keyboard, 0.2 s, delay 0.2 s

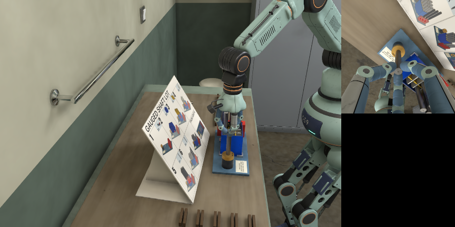R 185 578 938, 0 100 1, -11 -1 99, 10, tips 0 -12 146, 11 6 146, -13 7 146. Base. Camera 750, -1 47 88, 100 3 0

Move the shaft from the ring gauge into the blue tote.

> r6 x10
